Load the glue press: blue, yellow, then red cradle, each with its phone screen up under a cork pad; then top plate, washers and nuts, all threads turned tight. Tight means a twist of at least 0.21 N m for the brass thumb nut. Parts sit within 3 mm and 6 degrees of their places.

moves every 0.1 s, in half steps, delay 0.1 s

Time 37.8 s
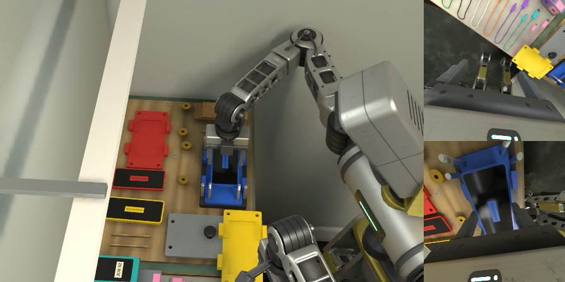C550 R521804485500600500600500496075e572740535 L540758369500600500469500595110e572719306

R500526500
R500512500
hold
hold
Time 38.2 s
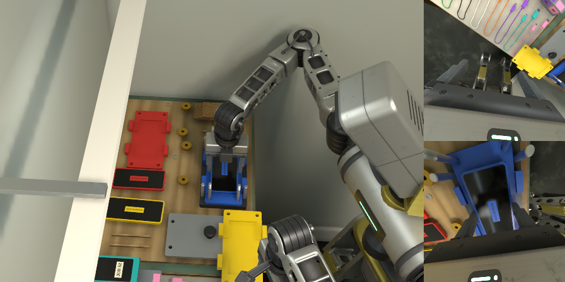C550 R521810485500600500600500496075e571740535 L540758369500600500469500595110e572719306

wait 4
R500500500
R500502500
R500504500
R500504500
R500504500
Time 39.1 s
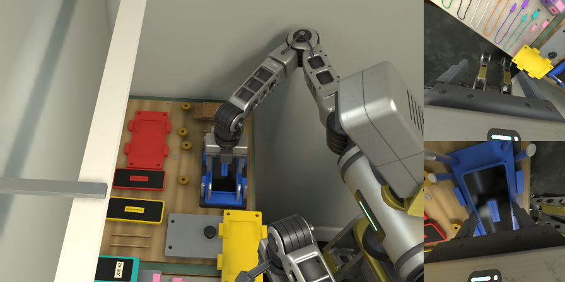C550 R521811485500600500600500496075e571740535 L540758369500600500469500595110e572719306

R500504500
R500504500
hold
hold
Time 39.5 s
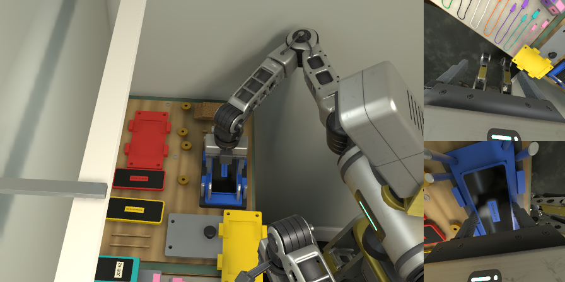C550 R521812485500600500600500496075e570740535 L540758369500600500469500595110e572719306

hold
hold
R500500500500500500510
R500500500500500500509
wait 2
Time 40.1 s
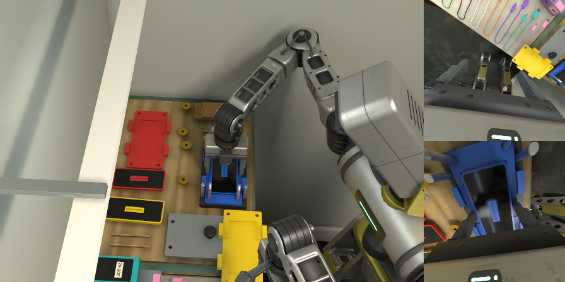C550 R521812485500600500600500496084e571740535 L540758369500600500469500595110e572719306

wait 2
R500492500
R500482500
R500482500500502502500
R500484500500506500488
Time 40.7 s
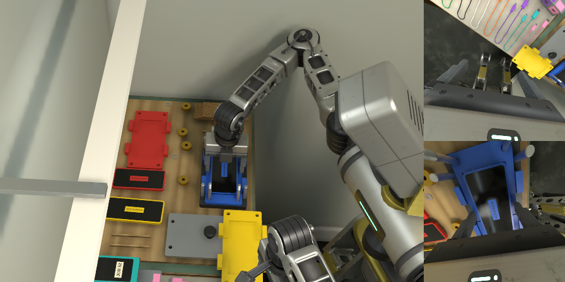C550 R521810485500600500600500496084e571740535 L540758369500600500469500595110e572719306

R500478502500512500500
R498470502500518500500
R499460506500524500500
R498452513500530500500
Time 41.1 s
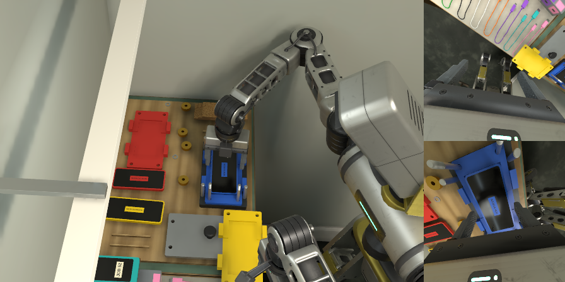C550 R521804485500600500599500485084e572740535 L540758369500600500469500595110e572719306

R500452520500534500500
R499454529500536500500
R499462539500536500500
R496470545500534500500e523506504
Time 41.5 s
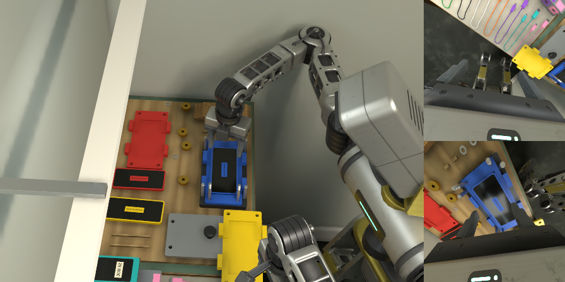C550 R521794491499600500592500460072e577739536 L540758369500600500469500595110e572719306

R495480552500534500500
R498490555500536500500
R498498557502536500500
R498502555502534500500
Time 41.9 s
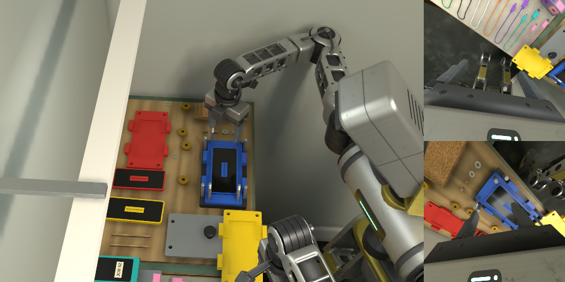C550 R520790503500600500577500436072e583740537 L540758369500600500469500595110e572718306

R496508556500534500500
R496510556500536500500
R498512555500536500500
R498514555500534500500e512502500
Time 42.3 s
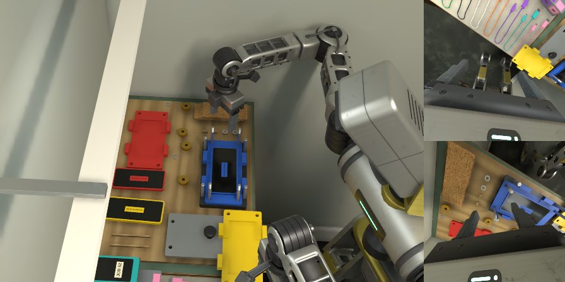C550 R519791515500600500557500418072e588739537 L540758369500600500469500595110e572718306

R498514555502534500500e510504500
R496514556502534500500e508502501
R497516553500534500500e504498499
R497516553500536500500e506500501
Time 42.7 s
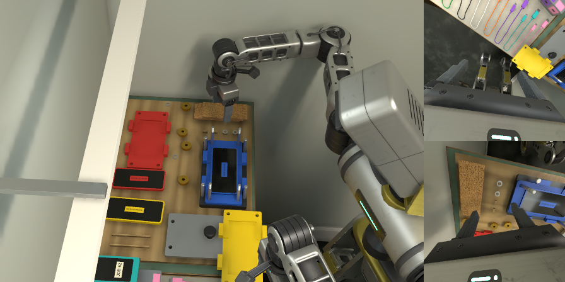C550 R519795527500600500533500406072e590739537 L540758369500600500469500595110e572718306

R497516553500536500500e502502500
R497518551502534502500e498500500
R498518543502528500500
R496516533500522500500
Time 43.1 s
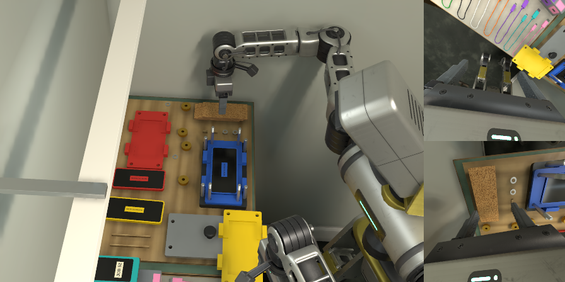C550 R518799539500600500507500400072e590739537 L540758369500600500469500595110e572718306

R498514521500516500500
R500510510500510500500
hold
hold
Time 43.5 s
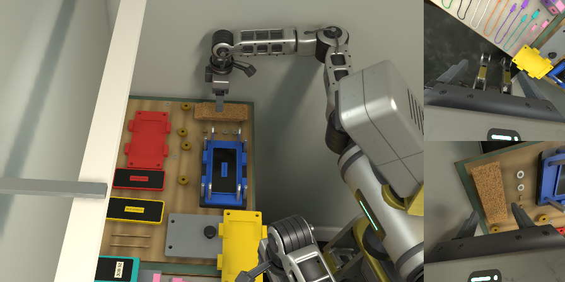C550 R518801543500600499496500400072e589739537 L540758369500600500469500595110e572718306

hold
R500500500
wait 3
R504508499
R510516500
R516528501
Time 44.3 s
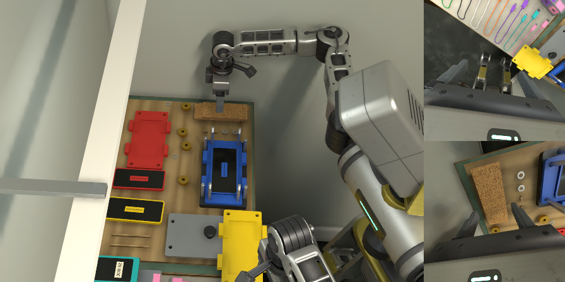C550 R518803543500600500497500400072e589739537 L540758369500600500469500595110e572718306

R520538500500502502500
R516536501
R510528500500500500500
R504520499
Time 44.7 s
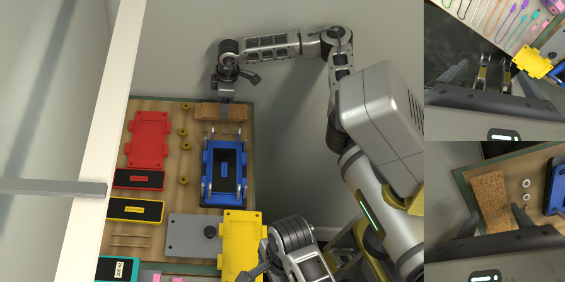C550 R522810543500600500496500400072e592738537 L540758369500600500469500595110e572718306

R500514500
hold
hold
R500500500500500500460
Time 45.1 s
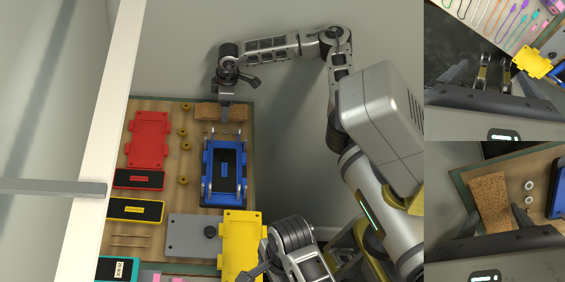C550 R522812543500600500496500400072e592738537 L540758369500600500469500595110e572718306

R500500500500500500460
R500500500500500500460
R500500500500500500490
R500500500500500500490
R500500500500500500490
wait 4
R500492500
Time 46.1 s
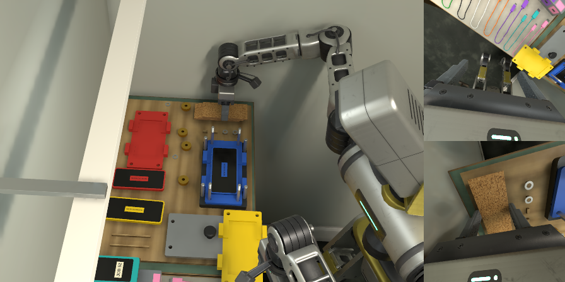C550 R522812543500600500496500400061e592738537 L540758369500600500469500595110e572718306

R500486500e506508501
R500484500500496500500e506506499
R500482500500492500500
R501472496500484500500
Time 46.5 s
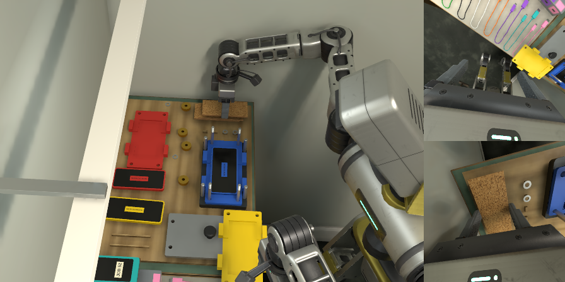C550 R522810543500600500498500400061e593739537 L540758369500600500469500595110e572718306

R499462492500478500500
R499456486500472500500
R500452478500466500500
R500454467500464498500
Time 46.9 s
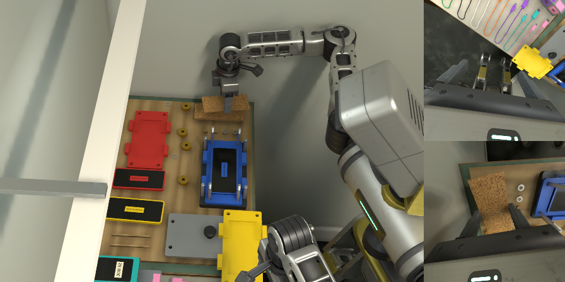C550 R522801541499600500517500401061e594738537 L540758369500600500469500595110e572718306

R498460458500464498500e498504500
R497468452500464500500
R499472447500466500500
R498478445500466500500
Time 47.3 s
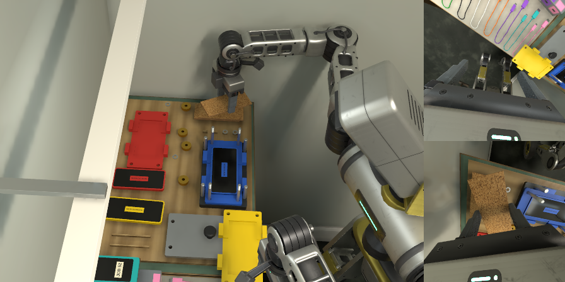C550 R522792531500600500543501410061e594738537 L540758369500600500469500595110e572718306

R498484443500464500500
R500490443498464498500
R498492442498464498500
R498494442500464500500e480508502
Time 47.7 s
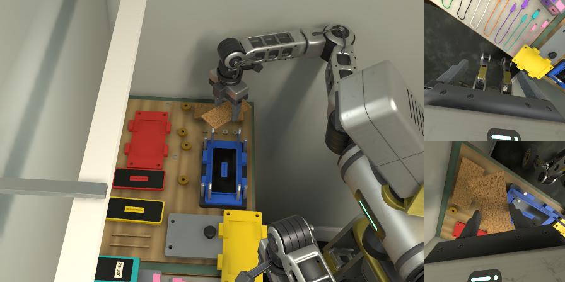C550 R522789518500600500566500425061e592738537 L540758369500600500469500595110e572718306

R499496441500466500500
R499500441498466500500
R498502442498464500500
R497504440500464500500
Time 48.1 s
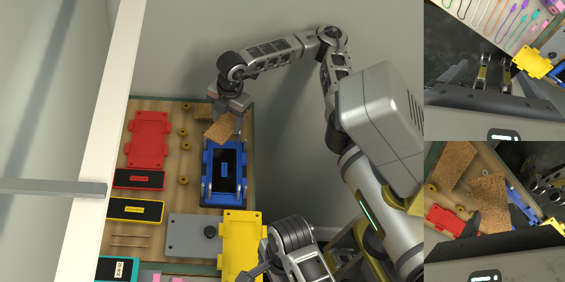C550 R522788505500600500584500446061e587739537 L540758369500600500469500595110e572718306

R498506442500466500500
R498512443500466500500
R498518445500464500500
R500528453498466500500
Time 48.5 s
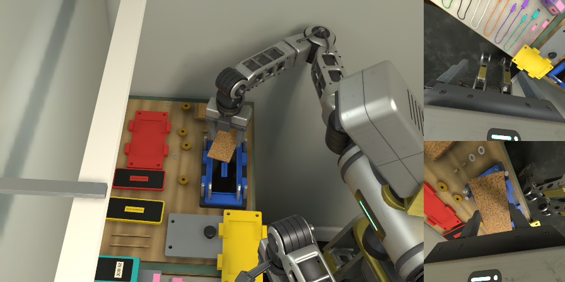C550 R521790492500600500596500471061e579739536 L540758369500600500469500595110e572718306

R499534462498470500500
R500532478500474500500
R500528490500480500500
R499522496500490500500
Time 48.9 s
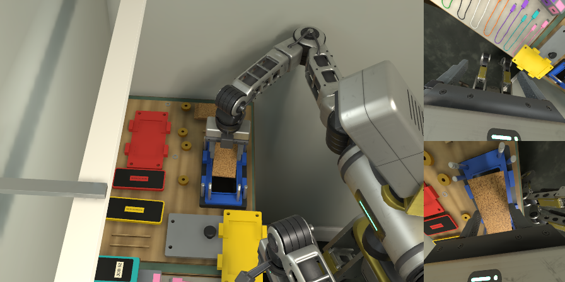C550 R521797485500600500600500493061e573739536 L540758369500600500469500595110e572718306

R500518498500496500500
R500528500
R500538502
R500534502
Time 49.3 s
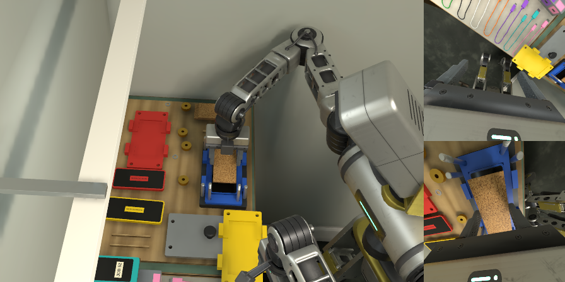C550 R521803485500600500600500496061e572739535 L540758369500600500469500595110e572718306

R500524500
R500514500
hold
hold
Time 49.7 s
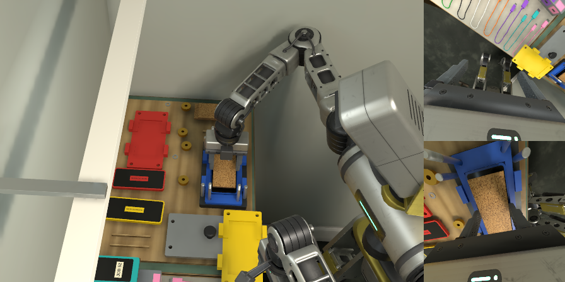C550 R521808485500600500600500496061e571739535 L540758369500600500469500595110e572718306

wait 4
R500504500
R500508500
R500510500
R500508500
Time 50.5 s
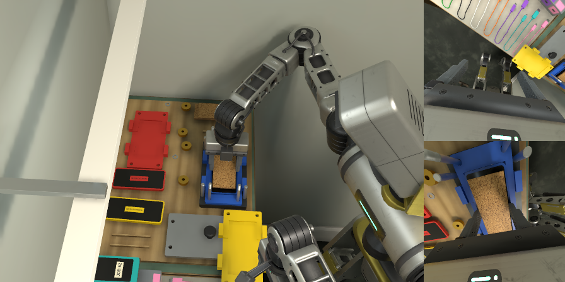C550 R521809485500600500600500496061e571739535 L540758369500600500469500595110e572718306

R500506500
R500502500500500500510
R500500500500500500509
hold
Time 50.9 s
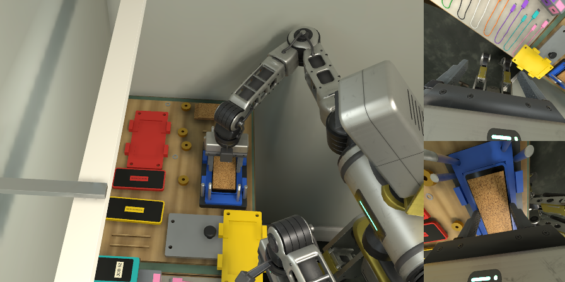C550 R521810485500600500600500496071e571739535 L540758369500600500469500595110e572718306

hold
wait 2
R500492500
R500484500
R500480500
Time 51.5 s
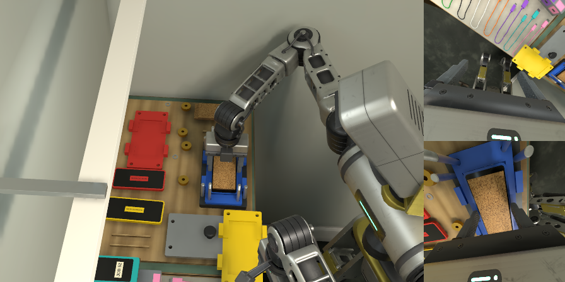C550 R521809485500600500600500496070e571739535 L540758369500600500469500595110e572718306

R502476498500500500539
R502462489
R503446481
R507440458
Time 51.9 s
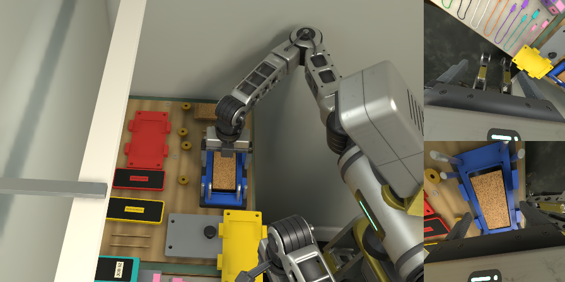C550 R521803484500600500600500496109e572739535 L540758369500600500469500595110e572718306

R511444435
R514460418
R515478406
R517492401e404506454 Le500500500
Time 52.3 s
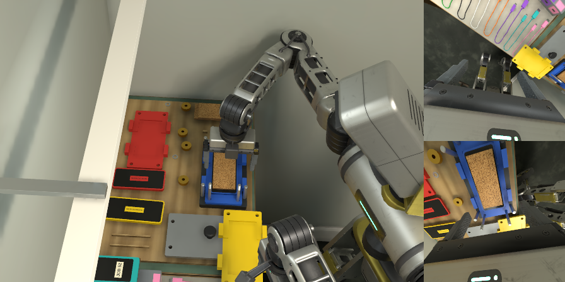C550 R523792471500600500600500496109e562741532 L540758369500600500469500595110e572718306

R516502399e405504446
R517508401e404504432
R517516401e408506421
R515518404
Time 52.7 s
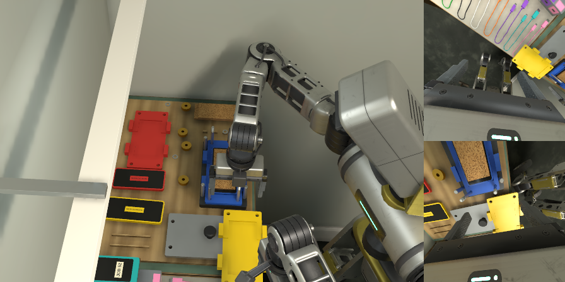C550 R527791449500600500600500496109e540742520 L540758369500600500469500595110e572718306

R516522408
R514528422
R510532441
R506528466
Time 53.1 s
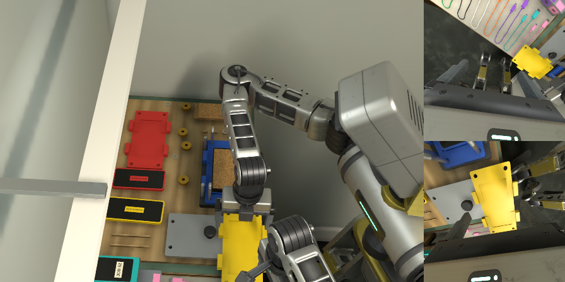C550 R531796429500600500600500496109e524745501 L540758369500600500469500595110e572718306

R503522485
hold
R500504500
hold
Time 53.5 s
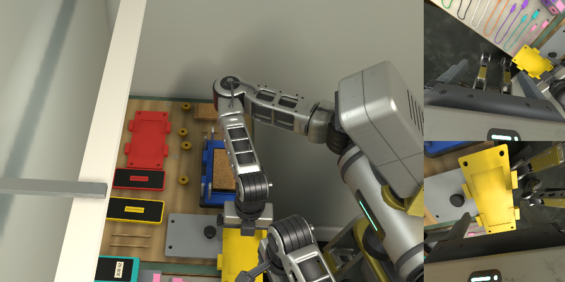C550 R531801425500600500600500496109e522748496 L540758369500600500469500595110e572719306

hold
hold
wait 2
R500508500
R500518500
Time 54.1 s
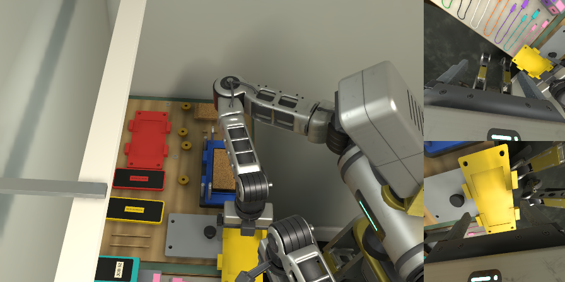C550 R531801425500600500600500496109e522748496 L540758369500600500469500595110e572719306

R500532500
R500542500
R500540500
R500530500
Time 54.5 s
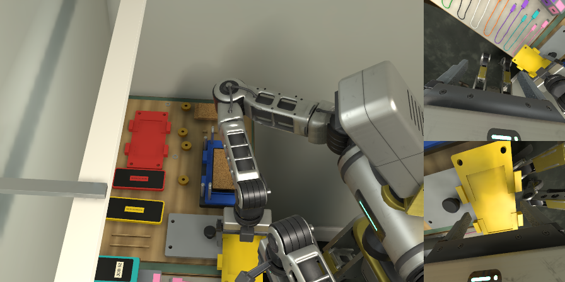C550 R531809425500600500600500496109e522751496 L540758369500600500469500595110e572719306

R500520500
R500512500
hold
hold
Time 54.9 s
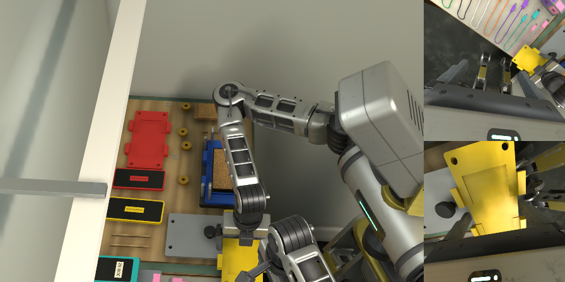C550 R532813425500600500600500496109e523753496 L540758369500600500469500595110e572719306

R500500500500500500460
R500500500500500500460
R500500500500500500460
R500500500500500500490
R500500500500500500490
R500500500500500500490
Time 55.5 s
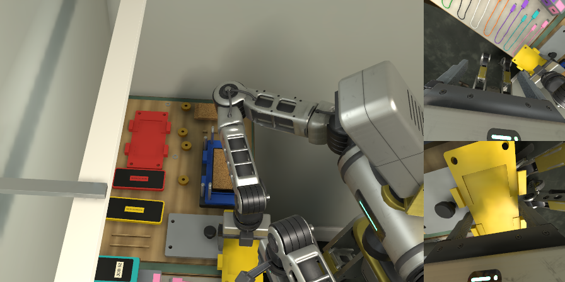C550 R531813425500600500600500496099e523754496 L540758369500600500469500595110e572719306

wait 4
R500492500
R500484500
R498478500
R500470502
R501450504
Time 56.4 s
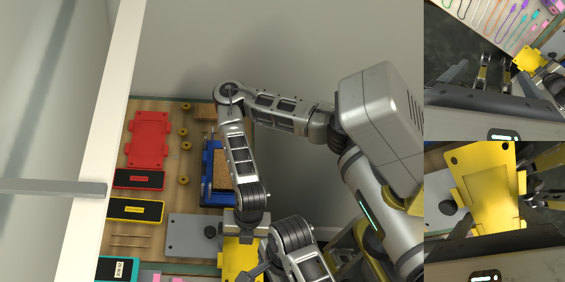C550 R531810425500600500600500496099e522752496 L540758369500600500469500595110e572719306

R499432506
R495420519
R492418536e517452538
R492438554
